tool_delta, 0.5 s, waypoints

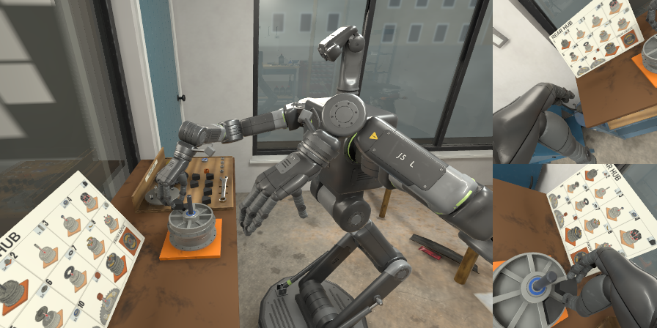R -229 474 727, 0 100 0, -67 0 -74, 23, tips 15 26 124, 24 63 126, 6 65 125, -10 43 56, -22 42 51. L 54 316 425, 0 100 1, 97 0 23, 96, tips 15 12 123, 21 -106 124, 4 -106 125, -13 -107 122, -28 -104 102. Base. Camera 617, 0 43 90, 100 0 0

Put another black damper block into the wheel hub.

R501502522501500501485t502515496i498491497m500494498r499500501l501500500 L500500500500500500500 B500500500
